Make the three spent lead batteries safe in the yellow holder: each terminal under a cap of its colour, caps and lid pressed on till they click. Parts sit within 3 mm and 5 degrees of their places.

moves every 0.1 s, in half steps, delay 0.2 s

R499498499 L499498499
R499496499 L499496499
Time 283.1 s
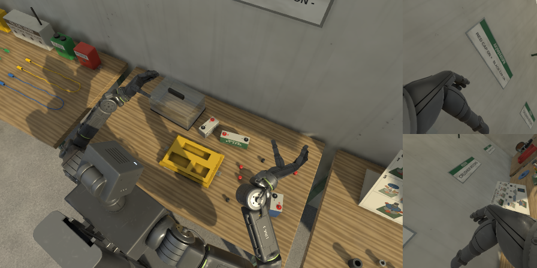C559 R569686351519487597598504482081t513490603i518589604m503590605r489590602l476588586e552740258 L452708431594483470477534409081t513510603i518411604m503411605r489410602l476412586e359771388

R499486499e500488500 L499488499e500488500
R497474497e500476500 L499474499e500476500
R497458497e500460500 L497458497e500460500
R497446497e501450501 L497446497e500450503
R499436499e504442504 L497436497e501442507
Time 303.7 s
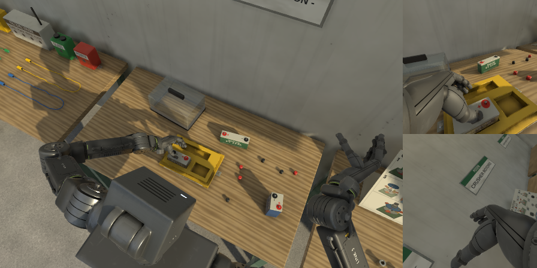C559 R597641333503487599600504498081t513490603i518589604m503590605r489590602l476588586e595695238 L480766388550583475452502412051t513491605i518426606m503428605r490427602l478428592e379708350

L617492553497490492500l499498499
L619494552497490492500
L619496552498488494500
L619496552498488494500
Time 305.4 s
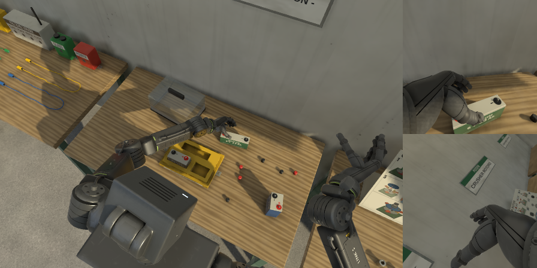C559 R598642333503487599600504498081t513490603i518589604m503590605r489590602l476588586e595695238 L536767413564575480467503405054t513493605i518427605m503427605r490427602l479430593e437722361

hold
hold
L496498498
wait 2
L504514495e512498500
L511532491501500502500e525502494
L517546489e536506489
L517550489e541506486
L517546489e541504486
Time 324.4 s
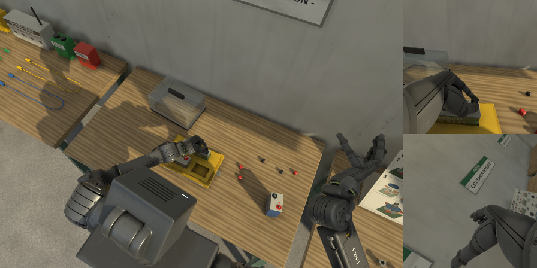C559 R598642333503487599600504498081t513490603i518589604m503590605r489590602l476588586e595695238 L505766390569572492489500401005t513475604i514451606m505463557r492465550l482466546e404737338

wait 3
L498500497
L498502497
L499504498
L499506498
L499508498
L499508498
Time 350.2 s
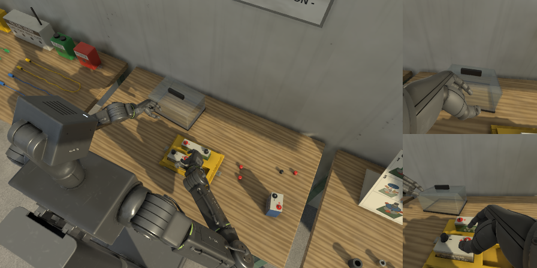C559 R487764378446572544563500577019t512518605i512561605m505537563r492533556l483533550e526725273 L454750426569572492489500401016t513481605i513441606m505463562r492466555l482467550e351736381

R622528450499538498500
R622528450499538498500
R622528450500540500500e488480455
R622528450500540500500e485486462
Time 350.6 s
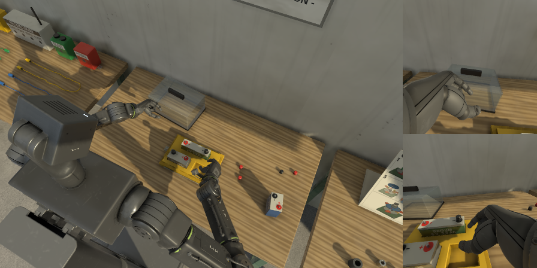C559 R508768371456572554578500563019t512518605i513561605m505537563r492533556l483533550e526719262 L454750426569572492489500401016t513481605i513441606m505463562r492466555l482467550e352736381

R624528452501540497500e484492468
R622530453501538497500
R613532454499538498500
R602534459499534498500
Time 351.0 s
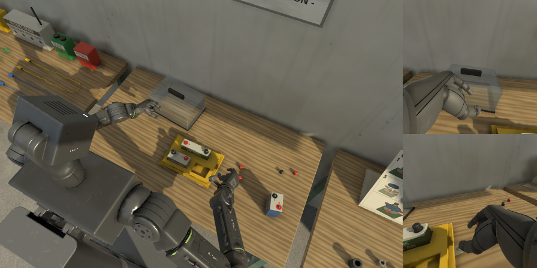C559 R528772363469572562590500545019t512518605i513561605m505537563r492533556l483533550e524716256 L454750426569572492489500401016t513481605i513441606m505463562r492466555l482467550e352736381

R575534469499528498500
R550532478499520498500
R525524487
R510512494500506500500
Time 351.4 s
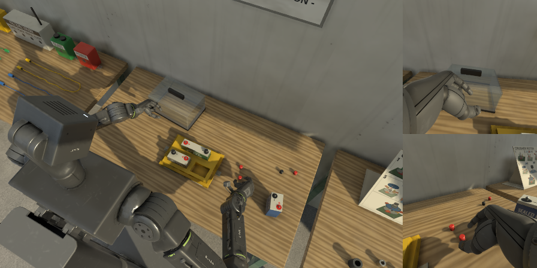C559 R544778357480572566596500528019t512518605i513561605m505537563r492533556l483533550e521718253 L454750426569572492489500401016t513481605i513441606m505463562r492466555l482467550e352736381

R503504498500504500500
hold
hold
hold
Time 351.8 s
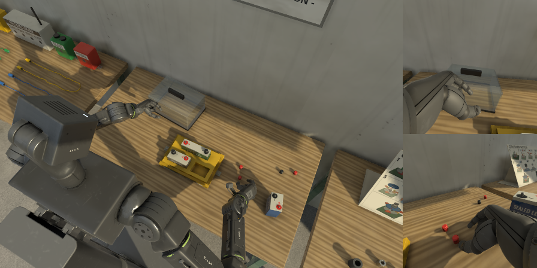C559 R547780356483572567597500524019t512518605i513561605m505537563r492533556l483533550e519720253 L454750426569572492489500401016t513481605i513441606m505463562r492466555l482467550e352736381

hold
R495510510
R491522523
R489532531
R488534534
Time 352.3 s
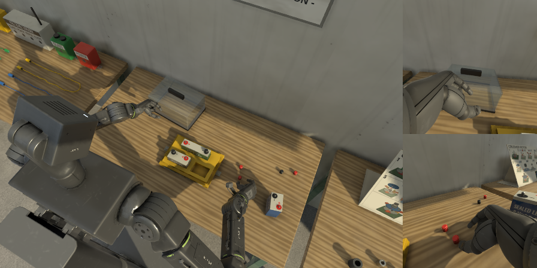C559 R547781357483572567597500524019t512518605i513561605m505537563r492533556l483533550e519721254 L454750426569572492489500401016t513481605i513441606m505463562r492466555l482467550e352736381

R491530530
R492524524
R493516514
R495508508
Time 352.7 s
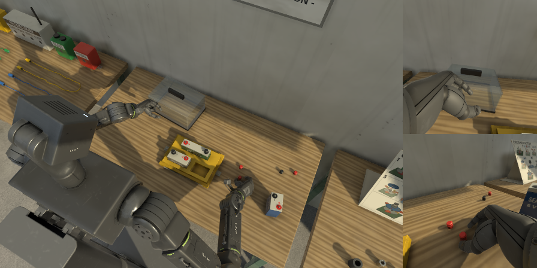C559 R545787363483572567597500524019t512518605i513561605m505537563r492533556l483533550e516727259 L454750426569572492489500401016t513481605i513441606m505463562r492466555l482467550e352736381

hold
Rt500505500i500497500
Rt500507500i500495500
Ri500495500
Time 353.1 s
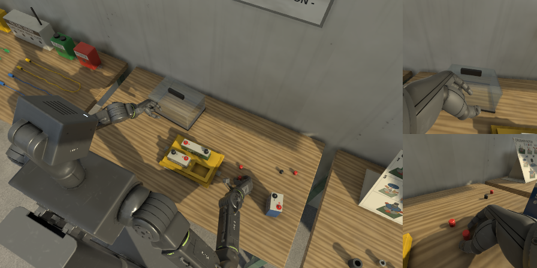C559 R545788364483572567597500524019t512518605i513561605m505537563r492533556l483533550e515729261 L454750426569572492489500401016t513481605i513441606m505463562r492466555l482467550e352736381

Rt500506500i500495500
Rt500506500i500495500
Rt500506500i500495500
Rt500506499i500494500
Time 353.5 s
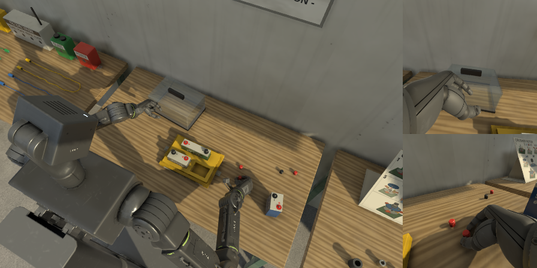C559 R545788364483572567597500524008t512526605i513555606m505537563r492533556l483533550e515729261 L454750426569572492489500401016t513481605i513441606m505463562r492466555l482467550e352736381

Ri500496499
Rt500507497i501493497m500500497r500500498l500500499
Rl500500498
Rt501509498i501492498r500500497
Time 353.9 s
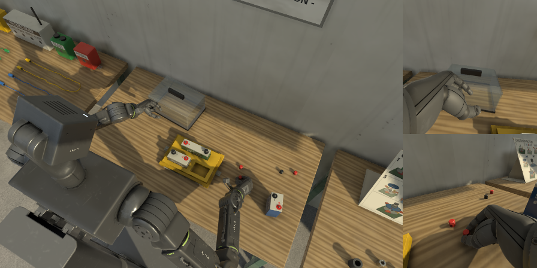C559 R545788364483572567597500524004t512528605i513553606m505537563r492533556l483533550e515729261 L454750426569572492489500401016t513481605i513441606m505463562r492466555l482467550e352736381

Rm500500497l500500498
hold
Rm500500497r500500498l500500498
hold
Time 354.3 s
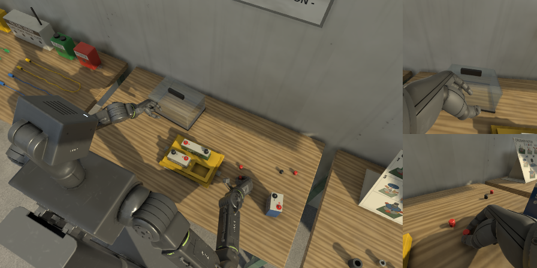C559 R545788364483572567597500524003t512529605i513553606m505537559r492533553l482533547e515729261 L454750426569572492489500401016t513481605i513441606m505463562r492466555l482467550e352736381

R497484499500498500500e515486498
R494458502500492500500e535464492
R480428510500484500500m500500499r499501499l500501499e553444490
R460406523500476500500e562434496
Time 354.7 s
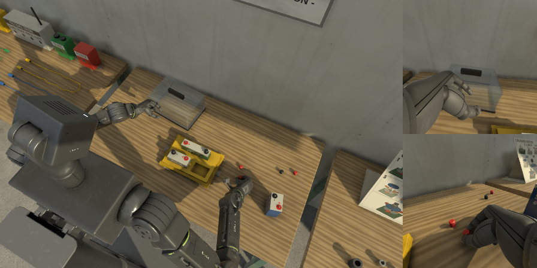C559 R545787364483572567597500525003t513529605i513553606m506537556r492533551l482533546e516729261 L454750426569572492489500401016t513481605i513441606m505463562r492466555l482467550e352736381

R435402539500472500500e559440507
R414408550500468500500
R398422560500468500500
R387436565500468500500
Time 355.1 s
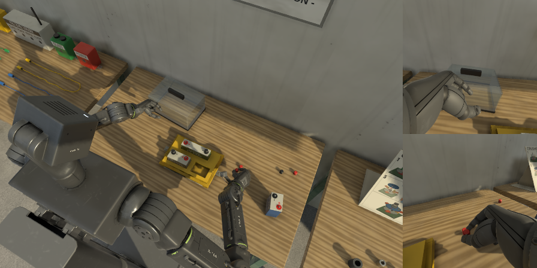C559 R538773369475573564593500536003t513529605i513553606m506537556r491534550l482534545e524720260 L454750426569572492489500401016t513481605i513441606m505463562r492466555l482467550e352736381

R382446568500468500500
R380450569500466500500e507528567
R380452572501466502500e504532576
R380454572501466502500e499534584
